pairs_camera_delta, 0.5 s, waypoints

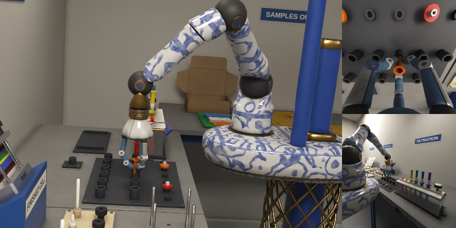R -106 156 1416, -7 97 22, -45 16 -88, 9, tips 0 -12 145, 11 7 145, -11 6 145. Base. Camera 512, 7 -97 -21

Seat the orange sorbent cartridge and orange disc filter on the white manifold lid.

position x=+2 y=-35 z=-7 grip=+34 thumb thumb_x=+0 thumb_y=+34 thumb_z=-27 index index_x=-40 index_y=-23 index_z=-42 middle middle_x=+40 middle_y=-23 middle_z=-43 | base forward=+0 left=+0 turn_left=+0.0
